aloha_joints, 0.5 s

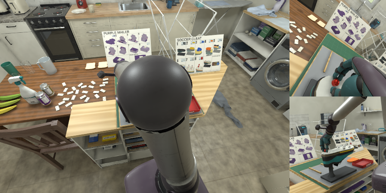R joints -50 17 -45 110 -6 25 32, 535 65 229, -2 1 -100, 96 -27 -2, 21, tips 15 29 124, 24 64 125, 6 65 125, -10 40 66, -21 39 59. Torso joints 752. Base. Camera 16 130 754, 62 -21 -76, -31 -95 0
[-0.880, 0.298, -0.779, 1.922, -0.113, 0.430, 0.551, 0.21, 0.015, 0.029, 0.124, 0.024, 0.064, 0.125, 0.006, 0.065, 0.125, -0.010, 0.040, 0.066, -0.021, 0.039, 0.059, 0.752, 0.000, 0.000, 0.000]

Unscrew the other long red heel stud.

[-1.112, 0.733, -1.117, 1.590, 0.006, 1.109, 1.475, 0.22, 0.015, 0.029, 0.124, 0.024, 0.065, 0.125, 0.006, 0.065, 0.125, -0.010, 0.040, 0.065, -0.021, 0.039, 0.059, 0.752, 0.000, 0.000, 0.000]
